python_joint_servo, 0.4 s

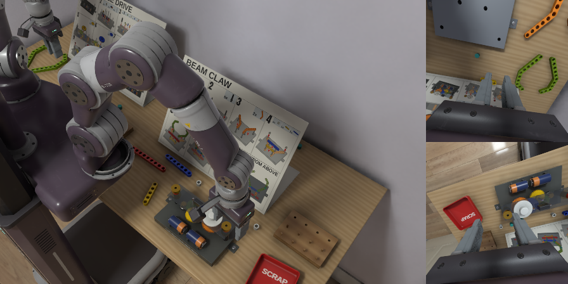R joints 76 9 32 107 0 31 -70, 142 -505 166, 0 0 -100, 11 99 0, 60. L joints 39 8 36 114 0 22 -39, 287 371 137, 0 0 -100, -1 100 0, 23. Torso joints 648. Base. Camera -233 -760 1029, 49 40 -78, 64 -77 0
right.servo_j([1.318, 0.159, 0.565, 1.876, 0.005, 0.540, -1.214])
right.gripper.move(0.060)
left.servo_j([0.681, 0.141, 0.629, 1.985, 0.006, 0.390, -0.682])
left.gripper.move(0.023)
torso.move(0.648)
base.move(0.000, 0.000, 0.000)

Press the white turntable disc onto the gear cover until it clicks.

finish()
